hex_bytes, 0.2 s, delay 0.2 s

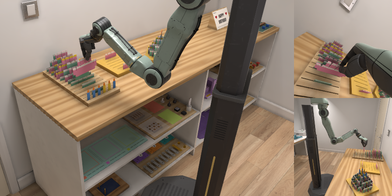R -288 733 1456, -8 99 9, -56 -12 82, 0, tips 19 48 148, 23 63 150, 8 53 77, -14 50 69. Base. Camera 914, 2 56 83, 100 -4 0

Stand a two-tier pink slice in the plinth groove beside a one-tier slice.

67F9017CF7FB7EF80CFFF80080080080080080080080080080080C7F7800800800
